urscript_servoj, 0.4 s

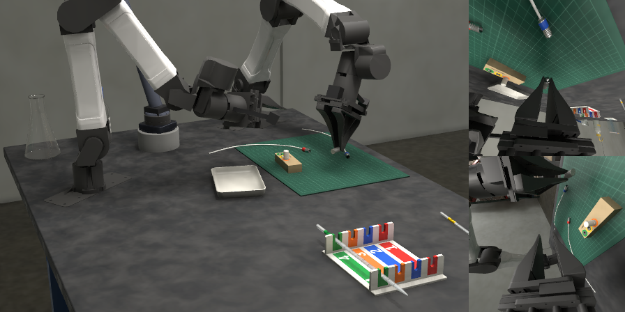R joints 40 -3 150 -34 56 -112, 339 16 121, 22 92 -31, 8 -34 -94, 23. L joints 24 34 75 61 65 -67, 449 85 49, -4 -45 -89, 100 -6 -2, 11. Camera 1194 -1382 581, -54 78 -32, 82 57 -2
servoj([0.6967, -0.0590, 2.6098, -0.5929, 0.9691, -1.9537]) # right
rq_move(177) # right
servoj([0.4234, 0.6001, 1.3158, 1.0637, 1.1272, -1.1718]) # left
rq_move(218) # left

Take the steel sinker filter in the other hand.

servoj([0.7573, 0.0453, 2.5632, -0.6678, 1.0068, -1.9543]) # right
servoj([0.3925, 0.3193, 1.5897, 1.1037, 0.9214, -1.3129]) # left
rq_move(233) # left
